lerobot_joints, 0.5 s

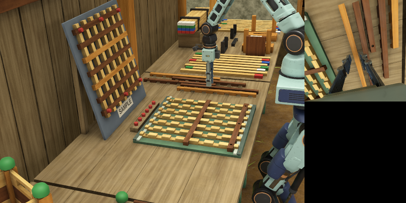R joints 24 37 2 111 -2 33 -22, 453 -178 67, -1 0 -100, 1 -100 0, 33. Torso joints 384. Base. Camera 7 1740 873, 34 -84 -42, -94 -35 -6
{"j1.pos": 24.0, "j2.pos": 37.3, "j3.pos": 1.6, "j4.pos": 110.6, "j5.pos": -2.0, "j6.pos": 32.6, "j7.pos": -21.8, "grip.pos": 24, "t1.pos": 384.3, "forward.pos": 0.0, "left.pos": 0.0, "turn_left.pos": 0.0}

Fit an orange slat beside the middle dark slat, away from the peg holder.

{"j1.pos": 24.3, "j2.pos": 42.6, "j3.pos": 1.7, "j4.pos": 109.9, "j5.pos": -1.8, "j6.pos": 27.8, "j7.pos": -21.7, "grip.pos": 24, "t1.pos": 384.3, "forward.pos": 0.0, "left.pos": 0.1, "turn_left.pos": 0.0}
